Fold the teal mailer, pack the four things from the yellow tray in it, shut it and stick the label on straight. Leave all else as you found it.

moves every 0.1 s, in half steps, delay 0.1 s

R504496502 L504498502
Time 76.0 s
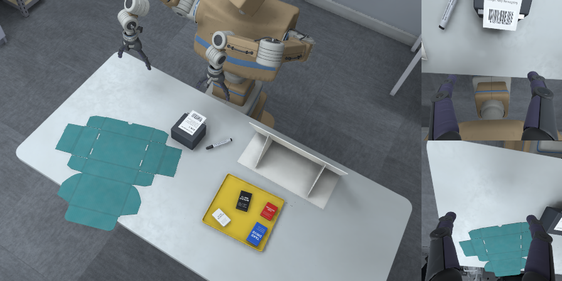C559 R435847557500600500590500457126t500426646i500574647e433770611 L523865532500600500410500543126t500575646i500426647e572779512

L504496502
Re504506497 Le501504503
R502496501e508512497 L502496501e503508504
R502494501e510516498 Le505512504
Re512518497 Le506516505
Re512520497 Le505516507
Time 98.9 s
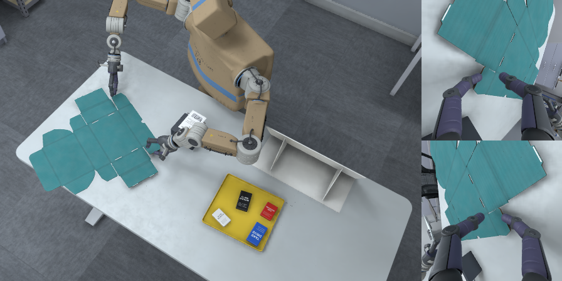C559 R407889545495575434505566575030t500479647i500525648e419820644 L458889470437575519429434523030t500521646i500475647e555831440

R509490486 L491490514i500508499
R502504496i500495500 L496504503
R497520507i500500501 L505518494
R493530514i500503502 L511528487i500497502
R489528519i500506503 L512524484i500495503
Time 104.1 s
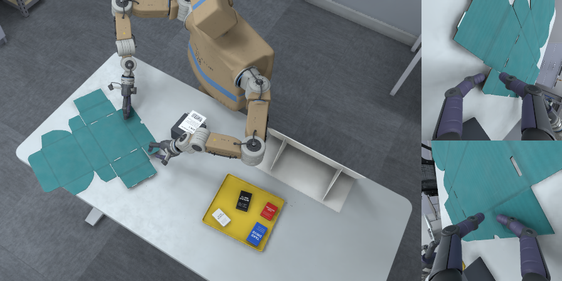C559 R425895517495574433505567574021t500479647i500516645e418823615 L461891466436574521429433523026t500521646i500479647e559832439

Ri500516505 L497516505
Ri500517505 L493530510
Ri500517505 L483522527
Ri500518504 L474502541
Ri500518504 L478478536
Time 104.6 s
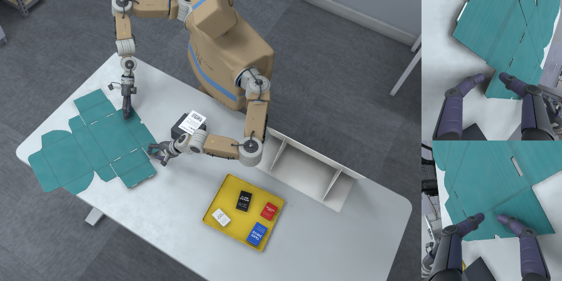C559 R425895517495574433505567574022t500479647i500517646e418823615 L459896469436574521429433523026t500521646i500479647e556835440

Ri500519504 L487462523
L489456519e480472504
Ri500520504 L487460523i500501500
R503508504i500521504 L482464529
L480468532
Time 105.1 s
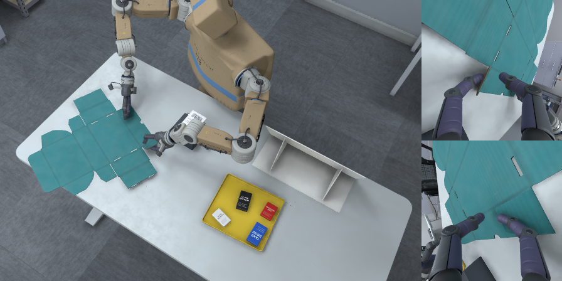C559 R425894517495574433505567574022t500479647i500517646e418823615 L454888476436574520429433523027t500521646i500478647e550830441

Ri500522504 L478474536i500503499
L477482538
Ri500523504 L475488539i500504499
L475496539
Ri500524503 L475504539
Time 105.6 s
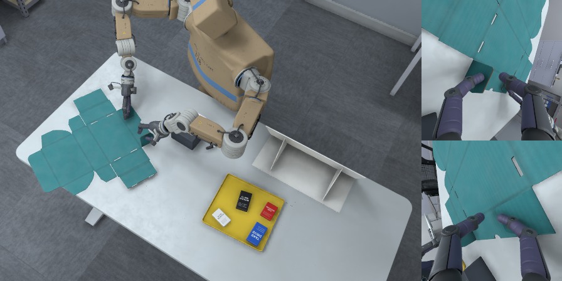C559 R425894517495574433505567574023t500479647i500518646e418823615 L447883486436574520429433523026t500521646i500479647e538827445

L476512540
Ri500525503 L479520534i500502499
L481524531
L484530528
Ri500525504 L486534524i500499500
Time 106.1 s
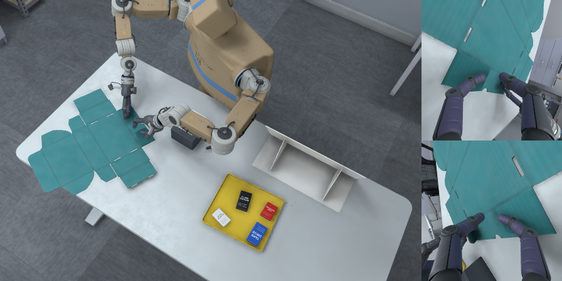C559 R425894517495574433505567574024t500479647i500519646e418823615 L441888495437575520429433523023t500521646i500482646e529830449

L490532517
Ri500526504 L496526509i500498501
L499516506i500498501
R500508509 L503502499
R487494527 L517486479i500495502
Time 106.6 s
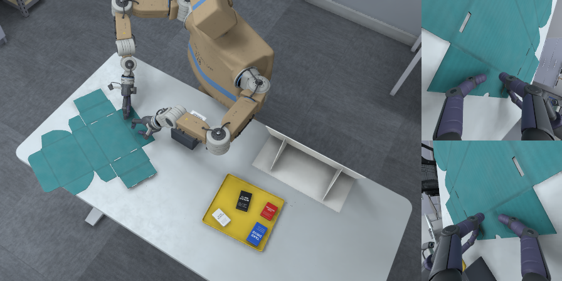C559 R425894517495574433505567574024t500479647i500519646e418823616 L439895498436574520429433523021t500521646i500484645e527834451

R471476551i500526503 L532468456i500494502
R459458567 L545450439i500495502e559468469
R451446570i500510500 L547446430e568468469
R436448556500502500500i500491499 L530452419500496500500i500499500e555478478
R420462532500506500500i500480498 L504466413501492498500i500502499e534484490
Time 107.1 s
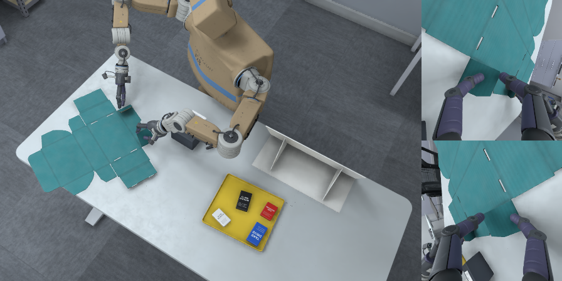C559 R415885531495574433505567574048t500479647i500543650e418818633 L448885483436574520429433523027t500521646i500477648e542828443

R405482503500512500500i500479497 L467484411500488500500e499494502
R402498477500516500500 L442498419500484500500e469498514
R402510464502518501500 L431510422500482500500
R401506461499518502500 L429508421500482500500
R403508462499518502500 L429510421500482500500
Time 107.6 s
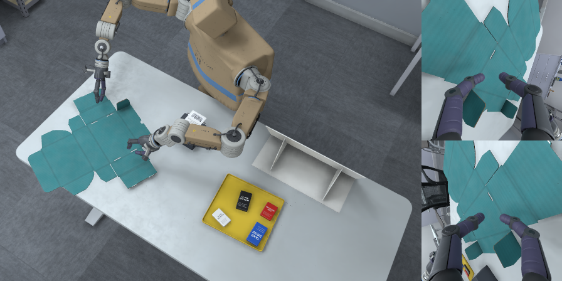C559 R389883528488575435514566573026t500479647i500522647e418819623 L436883460434574513427433513026t500521646i500479647e535827446

R403506462499518502500i500499500 L428508423497482501500
R406508461499518502500 L430510424497482501500
R410512466499518502500 L437514428497482501500
R431522482501514503500e533548400 L460522441497486501500e423516567
R456532503 L487532458
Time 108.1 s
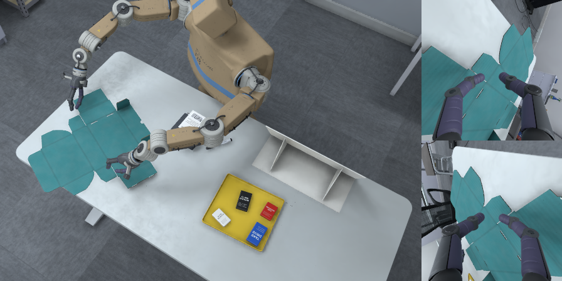C559 R365886519479575437525567570025t500479647i500521647e421824603 L419887441434575504425434503026t500521646i500479647e518828458

R480524508 L500524478
R496508505 L503510495
L505500503499498502500
hold
hold
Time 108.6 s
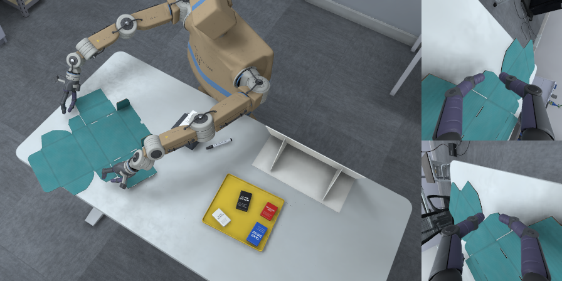C559 R358892519477575438526567570025t500479647i500521647e425831594 L417892435433574501426433501025t500521646i500479647e512831464

hold
R506498505
R507502503 L505502507
R510514503 L505514509
R512524499 L502524510
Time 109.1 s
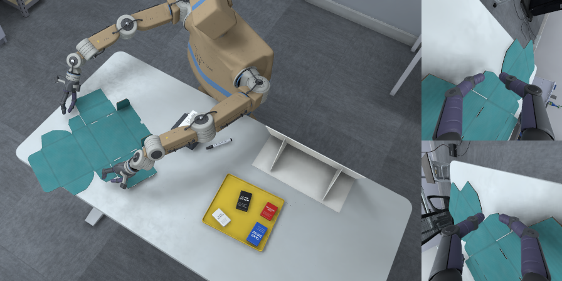C559 R358893519476575438526567570025t500479647i500521647e425832594 L416893435433574501426433501025t500521646i500479647e513832464

R512522499 L502524510
R513514495 L501514512
R514504494 L501504516
R517498493 L499500520
R517496493 L498498517
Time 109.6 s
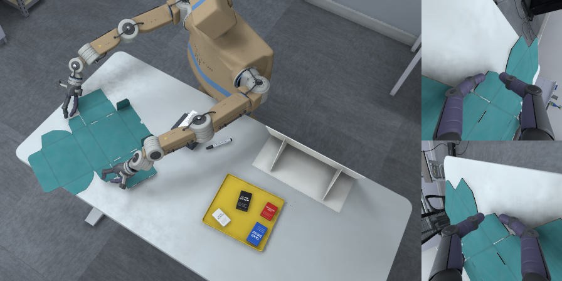C559 R360897516476575438526567570025t500479647i500520646e426835592 L415897437433574501426433501024t500521646i500481646e511835466

R512494497 L500496513
R512492499498500499500 L501494512i500498501
R512488499 L501490512
R512484499 L503484512
R512478497i500496499 L503478512i500502500
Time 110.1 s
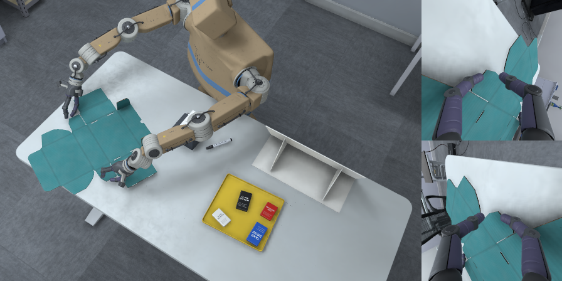C559 R360895516476575438526567570029t500479647i500524647e426834592 L414896438434575501425434501029t500521646i500475648e511834466

R515472496i500495499 L501472512i500504499
R517468493i500494499 L499468515i500506498
R519466489i500494499 L497464521i500507498
R522468486i500493499 L495466524i500508498
R521472484i500493499 L492470525
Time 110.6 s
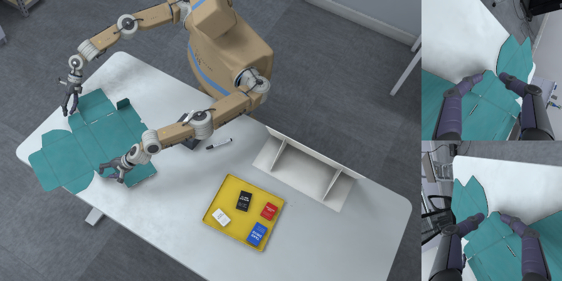C559 R361889515476575438526566570027t500479647i500522647e426830592 L413889439433575500425433501028t500521646i500477647e511830466

R518482486 L494480522i500506499
R513494495 L498494513
R503504508i500502500 L507506499i500499501
R498516517i500503501 L515516492i500497501
R493524523i500504501 L519520487
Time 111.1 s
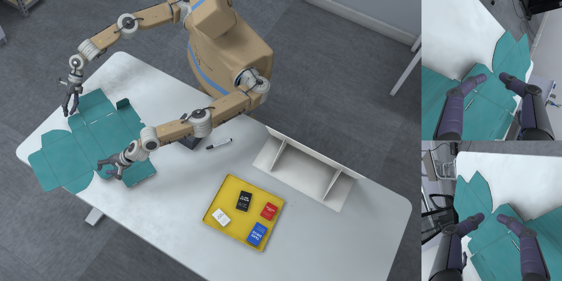C559 R362888513477575438526567570023t500479647i500518646e426829592 L412888441433574501426433501023t500521646i500482646e510829467

R489522528 L522516482
R491518527 L516500490
R497516521 L498476517
R502518514 L478466545500498500500i500499500
R505516507 L462480570500494500500
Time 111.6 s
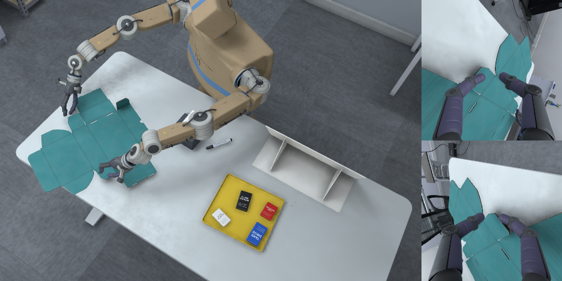C559 R359894518477574437526567570025t500479647i500520647e425833594 L412887442433574501426433501025t500521646i500480646e510829467

R507512503 L452502581500490500500
L455528580500488500500
R508500502 L463542567497488501500
L477546549499490502500
L490534531
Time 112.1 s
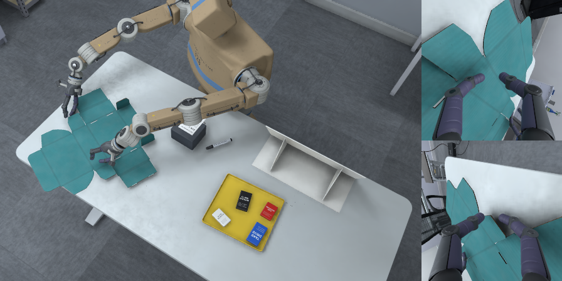C559 R359897517477574437526567570025t500479647i500520647e426835592 L399895459433574495426433494025t500521646i500480646e499836487

L501518516500498500500
hold
Li500497501
hold
Li500495502
hold
R513498495 Li500494502
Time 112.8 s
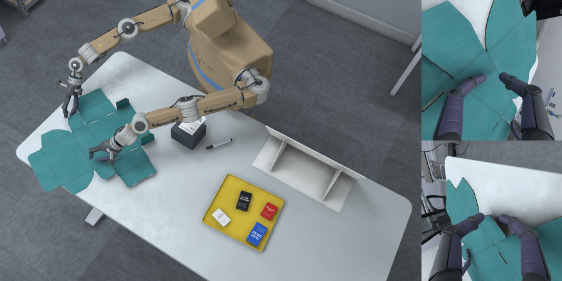C559 R359896517477574437526567570025t500479647i500520647e426835592 L399897461434575494426433493023t500521646i500482646e498838489

R520498485
R521494484 Li500494502
R517486488 Li500493502
R514478494
R514474494 Li500492501
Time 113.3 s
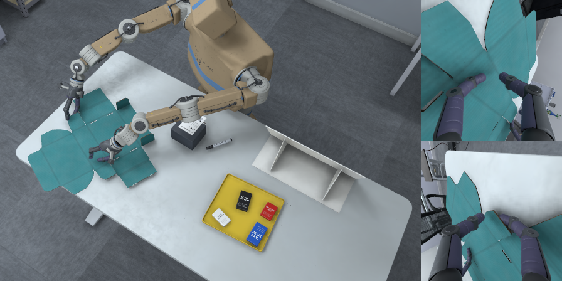C559 R362896514477574437526567570025t500479647i500521647e427834591 L398896461434575494426433493023t500521646i500482647e498838489

R515468492
R517464488 Li500492501
R521462484500502500500i500499499
R527462477500504500500i500498499 Li500491502
R529466472500506500500
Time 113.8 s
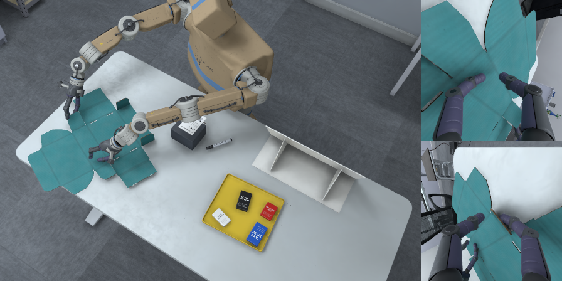C559 R365887509476574438527567569027t500479647i500522647e428828589 L398896461434575494426433493024t500521646i500481646e498838489

R531472468500506500500i500497499
R533482463500508500500 Li500491502
R533490463500508500500 Li500490502
R533500463500508500500
R533508465500506500500
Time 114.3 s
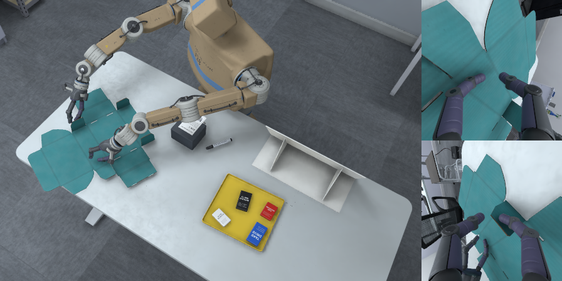C559 R372883499472575439531567568025t500479647i500521646e435827580 L398896461434574494426433493024t500521646i500481646e498838489

R532518466499506502500i500498500
R530524470499506502500 Li500489502
R527530477500506500500
R523532480500504500500
R519532487i500501500
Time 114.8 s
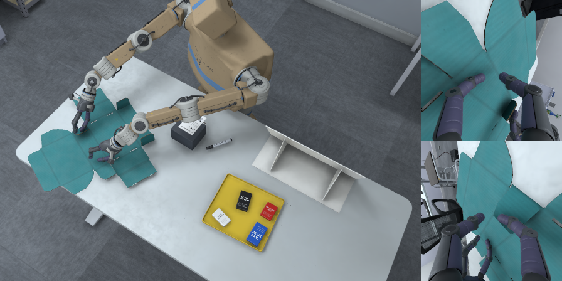C559 R378888490469575441535567566023t500479647i500518646e442834573 L398896461433574494426433493024t500521646i500481646e498838489

R515526496 L510504503
R510518503497502501500 L512488497i500488502e506488478
R508512506i500502501 L519468489500502500500e513464460
R507504508i500504501 L534452466500506500500e529450432
Ri500506502 L552452443500512500500i500504500e543454416
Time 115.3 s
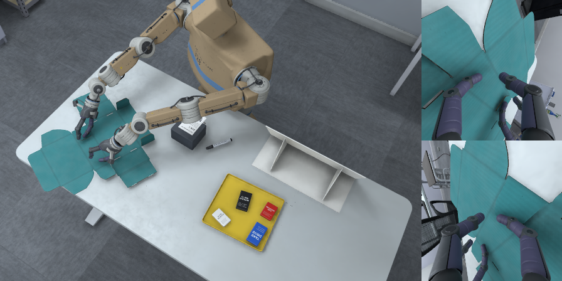C559 R380895488468574441536567565020t500479647i500516645e444839571 L400892459433574495426433494034t500521646i500471648e502831480

R506502505i500507502 L562464426502514501500i500508499e552472421
Ri500508503 L568478415502512501500i500509499e550490433
Ri500509503 L560508427500508500500i500506499
Ri500510503 L549528439i500503499
Ri500511503 L530528466
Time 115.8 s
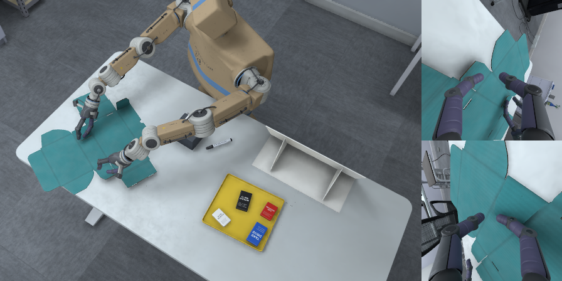C559 R380895488468574441536567565021t500479647i500516645e444839572 L414889439433574501426433501026t500521646i500479647e513828463

Ri500512503
hold
Ri500513504
Ri500514504 L505496504
Ri500515504
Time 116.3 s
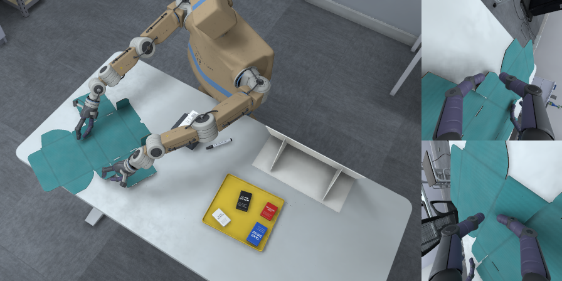C559 R380895488468574441536567565021t500479647i500517645e444839572 L416891436433574501426433501025t500521646i500480647e514829462

Ri500515504 L502504505
Ri500516504 L499522511
Ri500516504 L494532517
Ri500517504 L488522525
Ri500518504 L485504531
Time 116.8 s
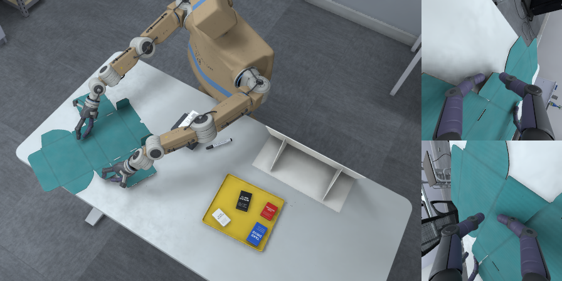C559 R380895488468574441535567565022t500479647i500517646e444839572 L414897439433574501426433501025t500521646i500480647e512833464

L491492524
Ri500519504 L494484517
L497476512
Ri500520504 L498470514
L493466519
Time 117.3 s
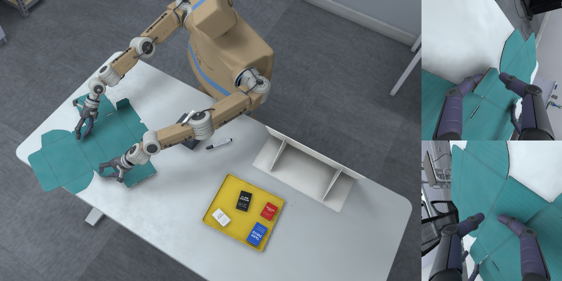C559 R380895488468574441535567565022t500479647i500518646e444839572 L412893443433574501426433501026t500521646i500479647e510830466

Ri500521504 L491466522
Ri500521503 L488464530500498500500
L484464534500494500500
Ri500522503 L479468539500494500500
L477476542500494500500i500502499
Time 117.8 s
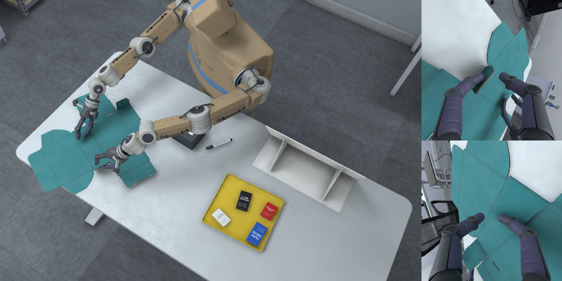C559 R380894487468574441535567565023t500479647i500519646e444839572 L407884450433574499426433499027t500521646i500478647e507826471

L477486542500492500500
Ri500522503 L476494544500492500500i500503499
L476504546500492500500
Ri500523504 L479514543500492500500
L482520538500494500500
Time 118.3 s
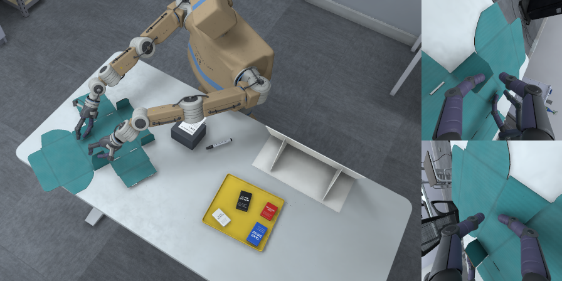C559 R380894487468574441535568565023t500479647i500519646e444839572 L399885460434575494426433493024t500521646i500480646e500828484

L483526536499494502500
Ri500524504 L485530531499494502500
L490536526i500499501
L498532519
Ri500524503 L505526513e502514496
